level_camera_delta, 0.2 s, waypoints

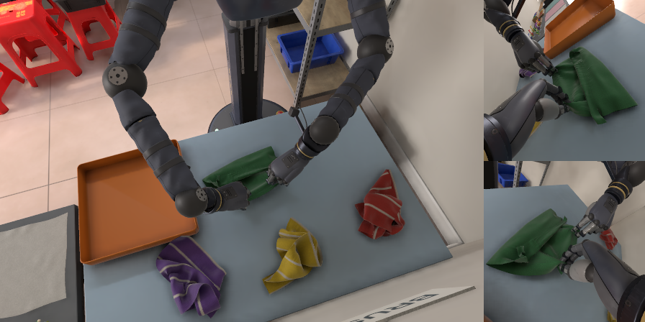R -50 797 269, 0 100 0, 87 0 50, 0, tips 17 54 122, 23 69 125, 6 63 124, -10 43 56, -22 42 51. L 91 797 350, 0 100 0, 87 0 50, 0, tips 14 -50 123, 24 -60 125, 6 -63 124, -10 -43 56, -22 -42 51. Base. Camera 847, -3 89 45, 100 3 0

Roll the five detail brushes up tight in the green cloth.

R499498502t499506497i501499500m500495498r501500500l500500500 L499498503t503488495i499506498m500505498r500500500l501500500 B500500500
